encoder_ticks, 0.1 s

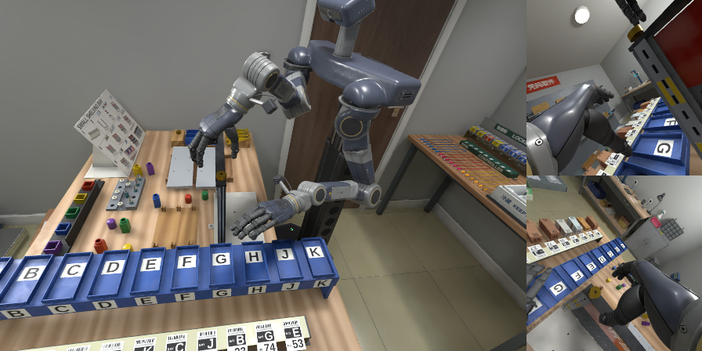R joints -61 93 34 30 -59 -86 30, 527 259 1229, 1 -1 -100, 99 15 1, 80, tips 15 1 124, 23 94 125, 7 96 125, -10 40 66, -21 39 60. L joints -43 -23 62 119 -5 -20 29, 481 393 1071, 74 22 -63, -58 -26 -77, 96, tips 15 12 123, 21 -106 124, 4 -106 125, -13 -107 122, -28 -104 102. Torso joints 663. Base. Camera 638 808 1610, -33 -72 -61, -94 34 10
1352,3108,2434,2390,1373,1075,2386,80,15,1,124,23,94,125,7,96,125,-10,40,66,-21,39,60,1562,1786,2750,3399,1986,1818,2380,96,15,12,123,21,-106,124,4,-106,125,-13,-107,122,-28,-104,102,663,0,0,2048

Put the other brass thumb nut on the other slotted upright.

1346,3059,2467,2551,1368,1041,2279,60,15,13,124,23,83,125,7,85,125,-10,40,65,-21,39,59,1563,1787,2749,3399,1986,1818,2380,96,15,12,123,21,-106,124,4,-106,125,-13,-107,122,-28,-104,102,664,0,0,2048
